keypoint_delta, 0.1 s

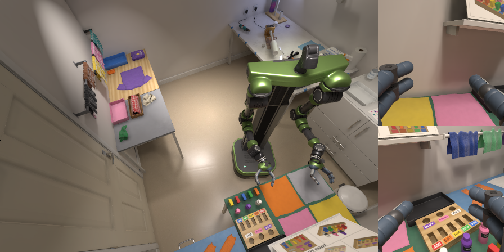R 373 1285 304, -17 9 -98, -98 0 17, 70, tips 0 -44 145, 12 43 147, -12 42 146. L 752 1285 305, 9 -4 -99, -100 0 -9, 70, tips 0 45 146, 12 -42 147, -12 -43 147. Base. Camera 1595, -10 85 53, 99 11 0

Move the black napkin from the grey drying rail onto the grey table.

R499500502504499498495499500t500499500i500501500m500500500 L499499502495500499504500499t500500500i500500500m500500500 B460461431
